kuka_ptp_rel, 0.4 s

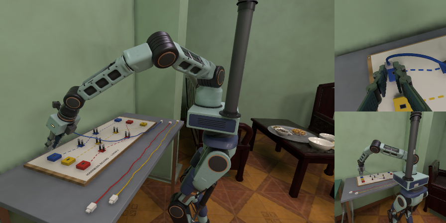R joints -70 70 -45 74 30 23 32, 620 429 86, 59 1 -81, 2 -100 1, 17. Torso joints 393. Base. Camera -54 883 456, 31 -90 -29, -94 -34 4

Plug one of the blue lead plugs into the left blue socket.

PTP_REL {A1 -0.74, A2 0.37, A3 1.12, A4 2.72, A5 0.42, A6 -3.22, A7 -0.17}
GRIP(0.0)
